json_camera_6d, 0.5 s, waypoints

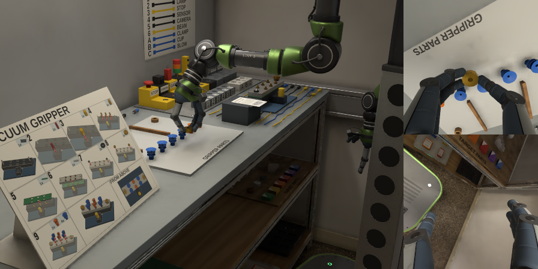R 606 78 1851, -15 64 75, -3 -76 64, 126, tips 0 -75 146, 12 74 147, -12 74 147. L -44 -24 1497, -1 94 35, -84 18 -52, 21, tips 0 20 145, 12 -17 147, -12 -18 147. Base. Camera 1440, 1 -94 -35
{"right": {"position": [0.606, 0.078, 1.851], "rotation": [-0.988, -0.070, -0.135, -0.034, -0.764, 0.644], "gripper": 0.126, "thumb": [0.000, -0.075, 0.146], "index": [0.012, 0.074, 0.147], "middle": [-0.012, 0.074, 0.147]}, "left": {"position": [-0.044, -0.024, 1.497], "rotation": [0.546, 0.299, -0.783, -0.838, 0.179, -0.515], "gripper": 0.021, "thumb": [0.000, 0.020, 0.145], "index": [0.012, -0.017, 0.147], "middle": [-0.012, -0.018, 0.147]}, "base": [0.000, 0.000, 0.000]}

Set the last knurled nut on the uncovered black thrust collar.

{"right": {"position": [0.606, 0.078, 1.851], "rotation": [-0.988, -0.071, -0.136, -0.034, -0.764, 0.645], "gripper": 0.126, "thumb": [0.000, -0.075, 0.146], "index": [0.012, 0.074, 0.147], "middle": [-0.012, 0.074, 0.147]}, "left": {"position": [-0.037, -0.123, 1.569], "rotation": [0.586, 0.285, -0.759, -0.811, 0.200, -0.551], "gripper": 0.005, "thumb": [0.000, 0.011, 0.142], "index": [0.012, -0.009, 0.144], "middle": [-0.012, -0.009, 0.144]}, "base": [0.000, 0.000, 0.000]}
